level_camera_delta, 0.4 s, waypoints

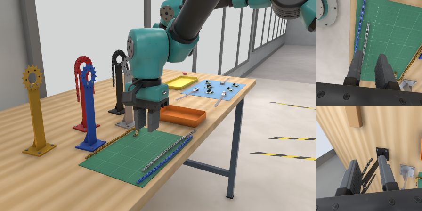R -8 140 1106, -40 87 30, 70 50 -51, 33. L -26 258 628, 0 100 -1, -86 1 50, 26. Camera 377, 0 32 95, 100 -1 0

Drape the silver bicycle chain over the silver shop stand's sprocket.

R624505503481496473540 L544556550501500500500
